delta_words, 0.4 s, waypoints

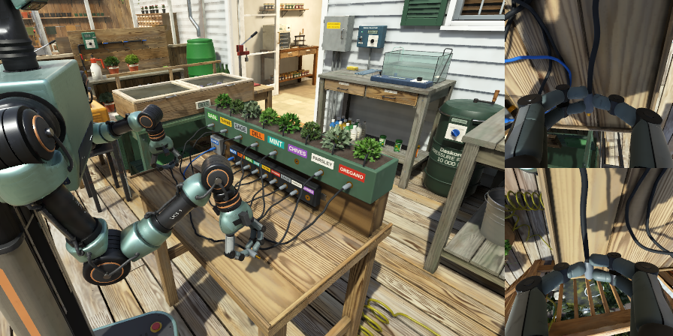R -19 535 557, 29 96 -6, 66 -16 73, 5, tips 0 -12 130, 12 8 131, -12 12 132. L -352 545 1055, 9 98 18, -87 16 -46, 5, tips 0 12 130, 12 -9 130, -12 -11 131. Base. Camera 629, -1 47 89, 100 3 0

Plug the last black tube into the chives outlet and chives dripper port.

R left 1 up 67 away 2 tipaway 8 tipright 10 close 5t500519486i500485490m500482489 L right 76 up 66 away 23 tipaway 5 cw 2 tipright 12 close 5t500482487i500515491m500517490 B500500500
